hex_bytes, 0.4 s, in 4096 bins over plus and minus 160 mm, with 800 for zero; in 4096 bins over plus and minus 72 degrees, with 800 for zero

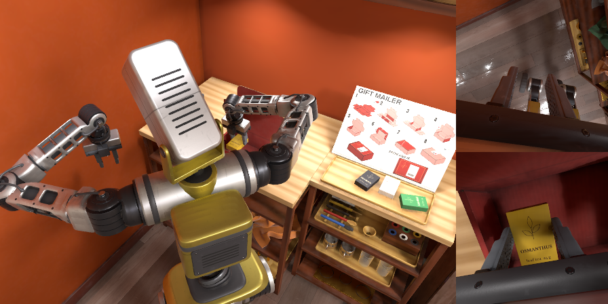R 32 956 1127, 13 98 16, 81 -1 -59, 53. L -413 802 838, -5 99 13, 93 0 36, 40. Base. Camera 1036, -1 67 74, 100 2 0

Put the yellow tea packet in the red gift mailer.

7807FCA40800800800A25800800800800800800A3F800800800
